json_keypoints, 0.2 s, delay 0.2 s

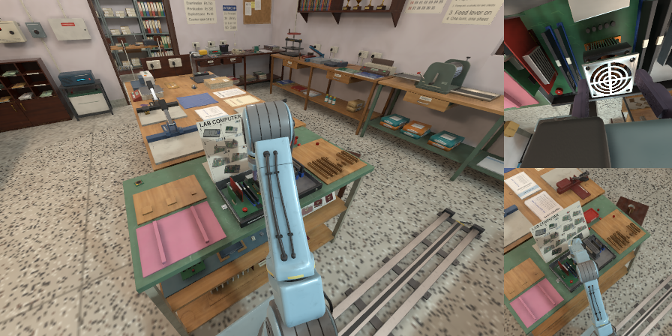R 563 -220 105, 0 0 -100, -2 -100 0, 61. Base. Camera 13 139 667, 67 -41 -62, -52 -85 0
{"arm": {"points": [564.0, -219.8, 225.1, 564.2, -179.9, 105.0, 562.7, -260.5, 105.3]}, "base": [0.0, 0.0, 0.000]}

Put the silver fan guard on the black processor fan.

{"arm": {"points": [563.9, -219.7, 214.8, 564.1, -184.5, 94.6, 562.7, -255.9, 94.9]}}
